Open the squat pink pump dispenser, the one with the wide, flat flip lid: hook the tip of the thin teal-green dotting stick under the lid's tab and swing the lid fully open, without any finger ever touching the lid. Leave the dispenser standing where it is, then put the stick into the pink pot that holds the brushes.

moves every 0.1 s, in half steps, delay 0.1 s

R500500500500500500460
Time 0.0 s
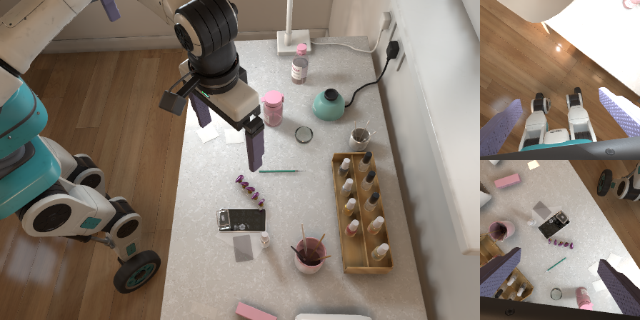C560 R485638340500600500431500573128e435581396 L411622426500600500569500427128e357573475

R502504502500496500460 L496500502
R504508504500488500460 L490500508e486490510
R506516508500474500460 L478502516e474482518
R510526514498458500460 L466502522e466486528
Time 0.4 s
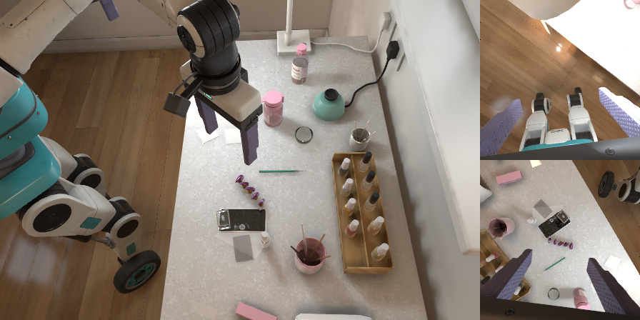C560 R485640341500600500427500568088e435581396 L409622428500600500569500427128e356572476

R516538522498442500460 L454502528e460496536
R522548528498428498476 L446504535e454504542
R526554530498418498500 L440504541e448508545
R526556534496414498500 L434502543e442508545
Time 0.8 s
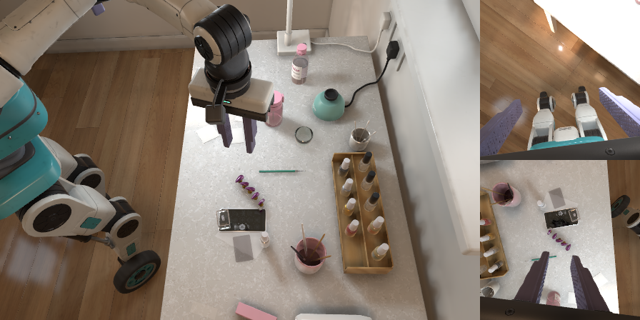C560 R489649346501600499403501526036e434585398 L399623434501600500569500427128e347571484

R526558536496414498500 L432504543e438508543
R526556536498414498500 L432504545
R526558538498414498500 L436504543
R524560540498414498500 L440504539
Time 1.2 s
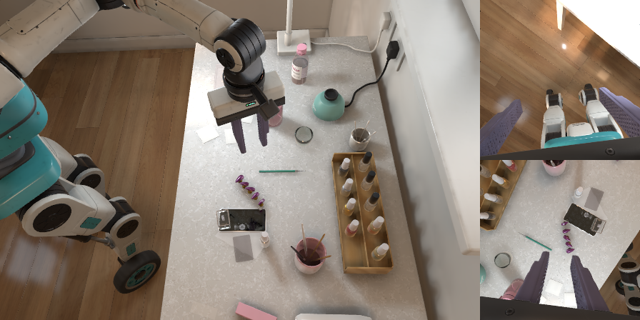C560 R495662354502600497408501460036e433590400 L384624444501600500569499427128e333573494

R522566540496412498500 L446504535
R522576536496414496500 L452502531
R518586532496420492500 L464502524
R512594524496428490500 L478502516
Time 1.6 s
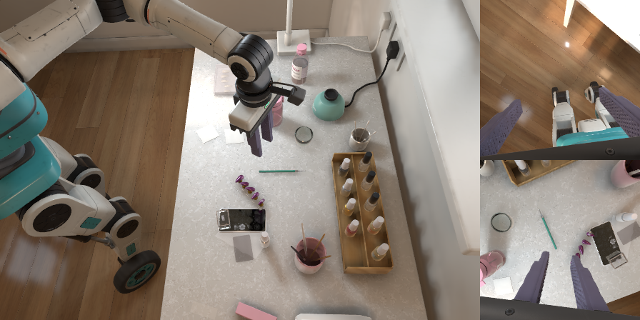C560 R500678362506600497452500412036e432598401 L373625452501600500569499427128e319576500

R506590516498442490500 L488500508
R504578510498458490500
R502558504498472492500 L498500500
R500538502500482494500
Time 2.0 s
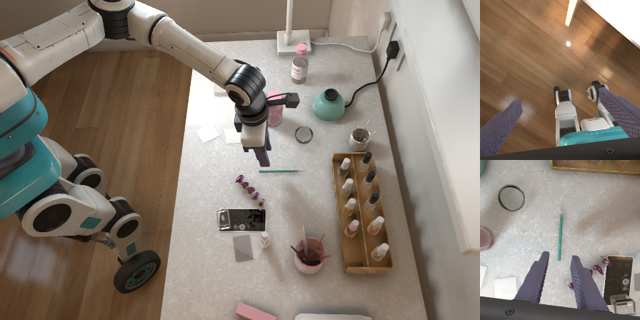C560 R501697366513599499491500400036e429609402 L370625453500600500569500427128e316577501

R500520502
R500508500500498498500
hold
hold
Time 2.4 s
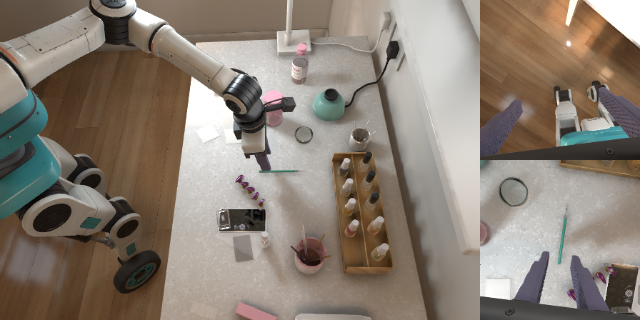C560 R502701366516599499497500400036e428612402 L370625453500600500569500427128e316577501

R500500500500500500490
R500510500
R498524498
R498540496500500502500
R500550498
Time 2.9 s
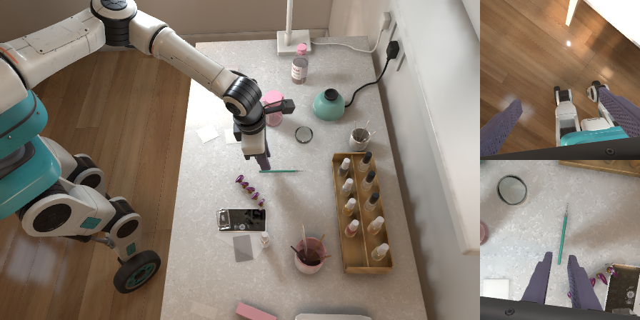C560 R501703365516599499497500400026e428614401 L370625453500600500569500427128e316577501

R498544498
R498528500
R500518500
R500514500
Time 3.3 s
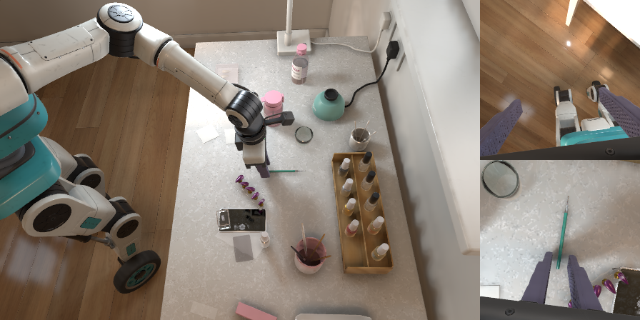C560 R501712365515599499497500400026e429619399 L370625453500600500569500427128e316577501

R500510498
R500508500
R500504500
hold
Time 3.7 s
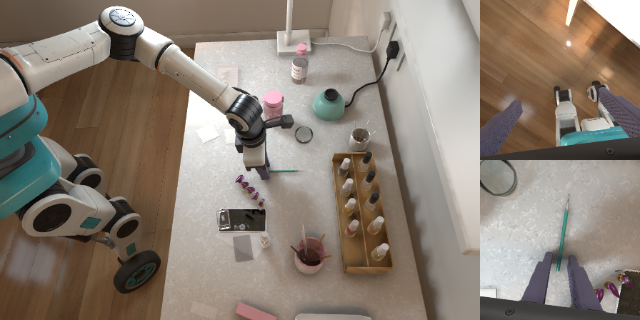C560 R501715365515599499497500400026e429620398 L370625453500600500569500427128e316577501

R500502500500500500474
hold
hold
hold
hold
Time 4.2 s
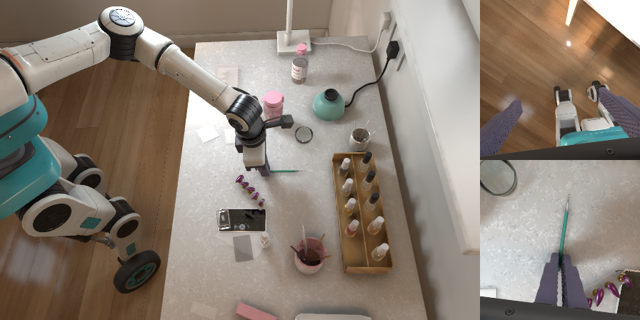C560 R501715365515599500497500400005e429620398 L370625453500600500569500427128e316577501

hold
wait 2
Re508484500
Re518464498
Re522456496
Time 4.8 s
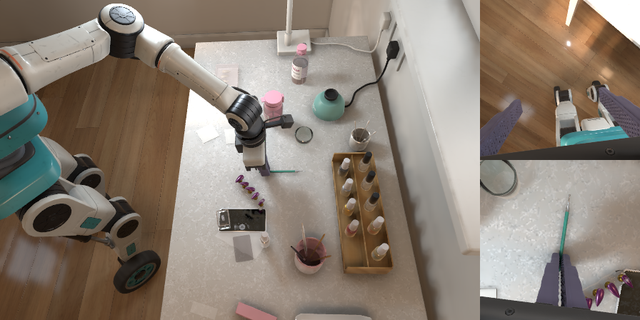C560 R501715365515599499497500400004e430619399 L370625453500600500569500427128e316577501

Re522454494
Re524452490
Re528454484
R500494500e520466488
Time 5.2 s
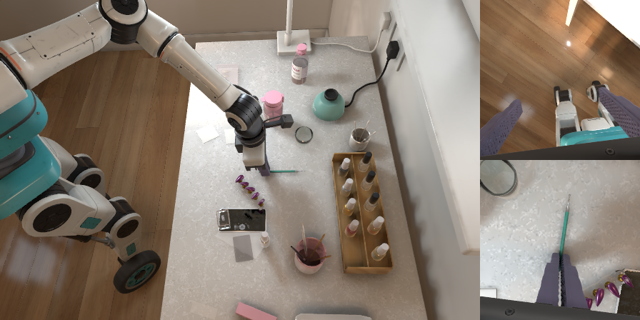C560 R501715365515599499497500400004e435608397 L370625453500600500569500427128e316577501

R500482500500500502500e508476496
R500458500500500504500
R500434500500500506500
R500416502500500508500 L500500500
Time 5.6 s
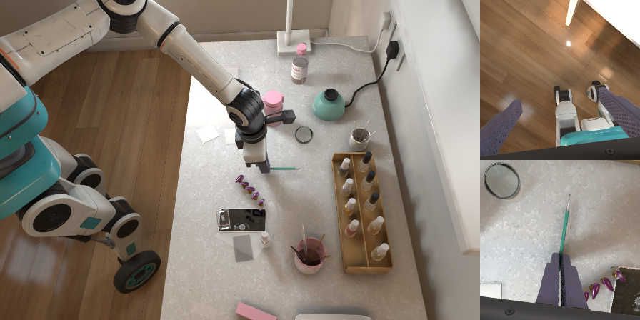C560 R501708365513599499497500400004e437601396 L370625453500600500569500427128e316577501

R500404500500500510500
R498400504500494510500
R494400510500490512500
R486410522498482512500e486440500
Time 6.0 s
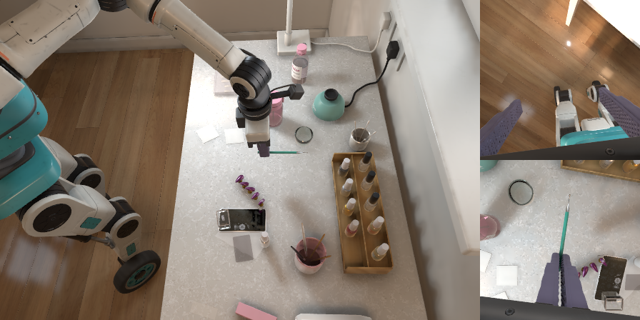C560 R501687366507600500500500400004e436590397 L370625453500600500569500427128e316577501

R480424532498470510500
R478450542498460506500
R479476550500456506500
R481492554500454504500
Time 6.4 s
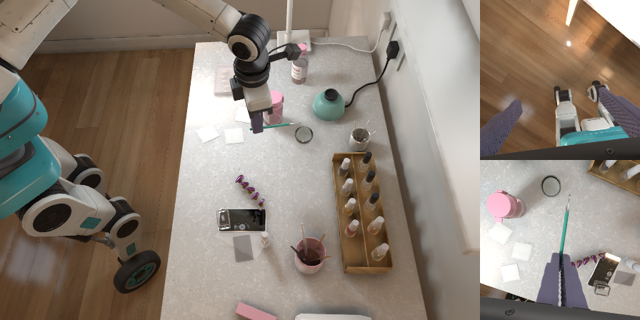C560 R496672374501600499525499403004e431579399 L370625453500600500569500427128e316577501

R483500554500454502500
R487502550500458502500
R490502542500466502500
R494502530500476502500
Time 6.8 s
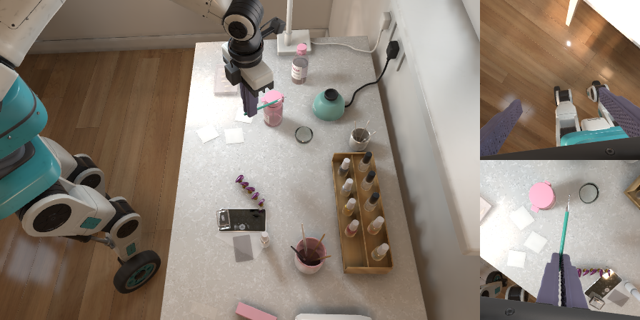C560 R493672385499600499555500416004e426578402 L370625453500600500569500427128e316577501

R498502518500484502500
R500500510
hold
hold
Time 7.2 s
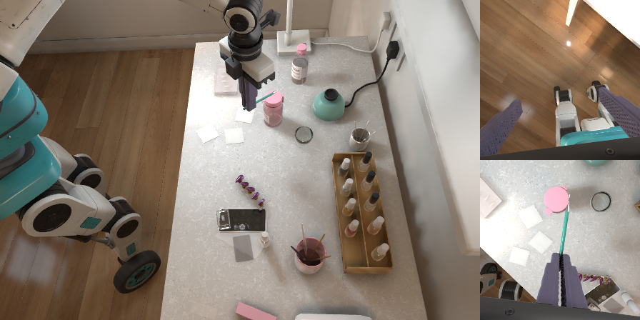C560 R492672389498600499563500422004e425579403 L370625453500600500569500427128e316577501

R500500500
Re500490496
Re506476488
Re508474486
R494502498e502480492
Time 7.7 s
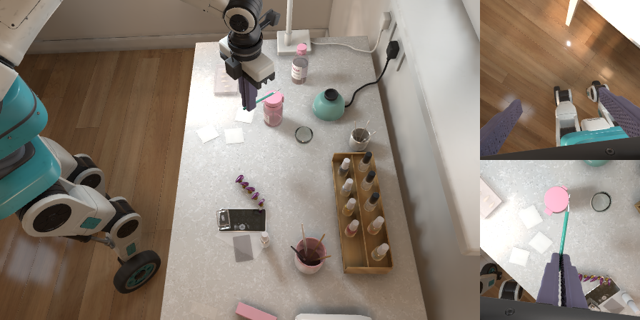C560 R492672389498600499563500422004e425576402 L370625453500600500569500427128e316577501

R484510498500498500500e492488500
R468518496
R450528495500498498500
R444534493e472488512
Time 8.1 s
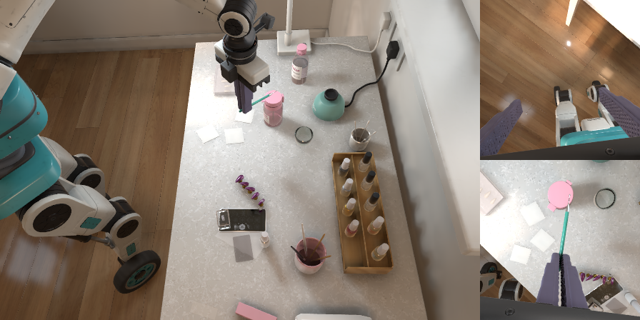C560 R489675388498600499564500423004e424573402 L370625453500600500569500427128e316577501

R448538495500498500500e486480500
R466538498e502486494
R488538502e512506496
R504530508
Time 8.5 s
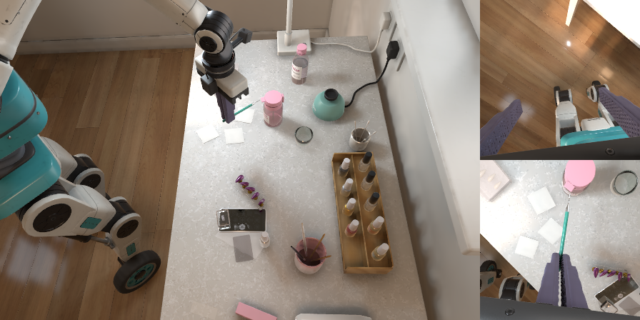C560 R478683387499600499565500424004e420570403 L370625453500600500569500427128e316577501

R514516514
R516500514
R510490508
R504482504
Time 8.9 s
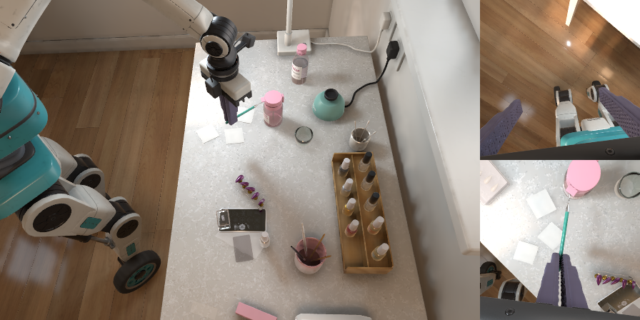C560 R480686390499600499565500424004e422573403 L370625453500600500569500427128e316577501

R502480502
R502478500
R506472500
R508468502
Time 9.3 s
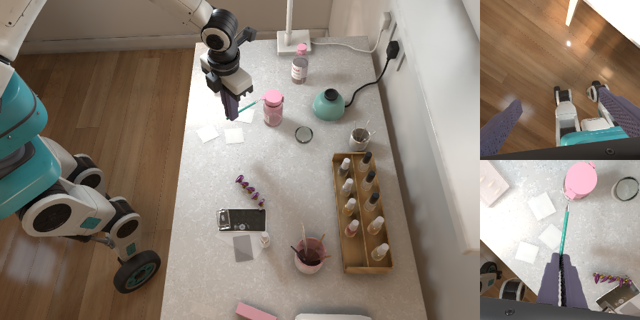C560 R481682390499600499565500424004e421571403 L370625453500600500569500427128e316577501

R512468504
R516470504498500502500
R518472504496500504500
R520474506496500506500
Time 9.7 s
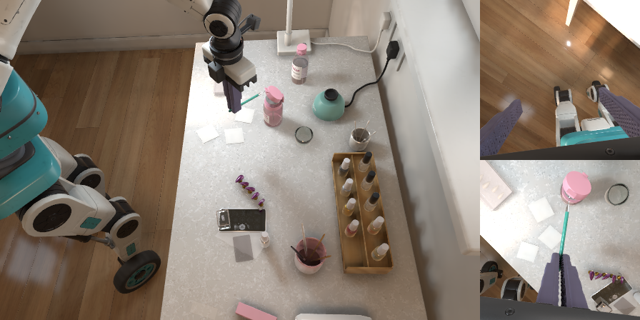C560 R484675391498600498565500424004e421569402 L370625453500600500569500427128e316577501

R522476506496500506500
R524480506496500504500
R528482506496500504500
R528484508496500504500
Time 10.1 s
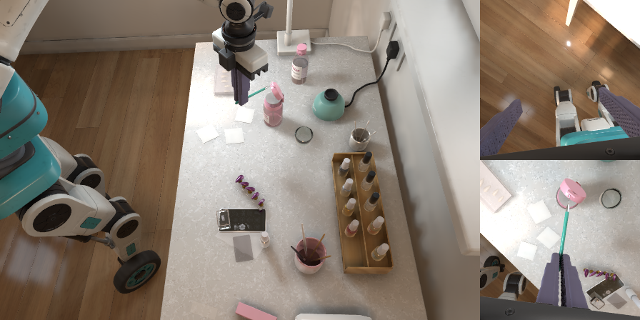C560 R488670392494600495565500424004e424571400 L370625453500600500569500427128e316577501

R530488508496500504500
R530492508496500504500
R532494508496500506500
R530498510498500506500
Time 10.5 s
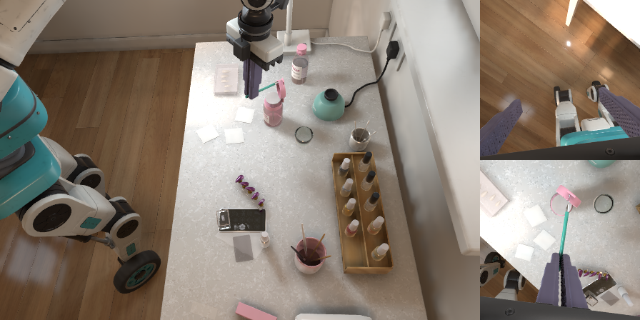C560 R495667393491599491565499424004e430575398 L370625453500600500569500427128e316577501

R528502508498500504500
R524504508498500502500
R518504506498500502500
R512504502498500502500
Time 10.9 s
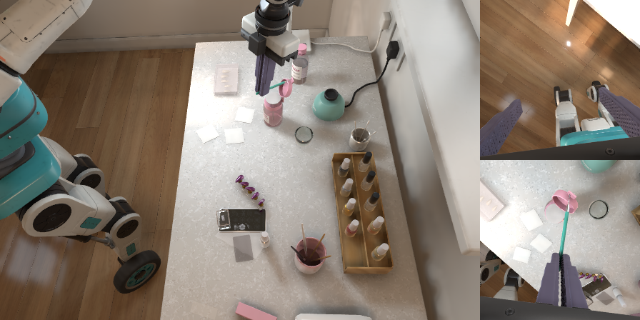C560 R501667395487598489565500424004e438581393 L370625453500600500569500427128e316577501

hold
hold
R500500502
hold
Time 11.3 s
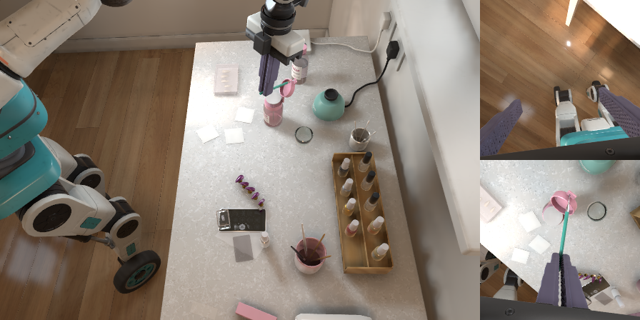C560 R503667395486598488565500424004e440583391 L370625453500600500569500427128e316577501

hold
R492494494
R480486484500496500500
R472476470498492502500
